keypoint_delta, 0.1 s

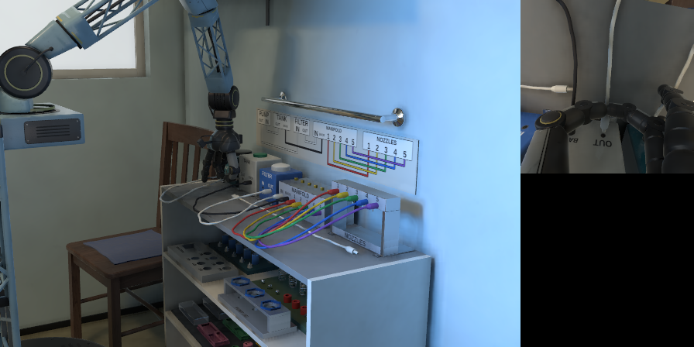R -114 449 1982, 1 100 1, -54 0 84, 0, tips 0 -11 158, 30 94 177, 0 6 160, -30 103 173. Camera 491, 0 21 98, 100 0 0

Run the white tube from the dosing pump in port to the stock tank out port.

R505499502t500509495i500498501m500486492r500503498
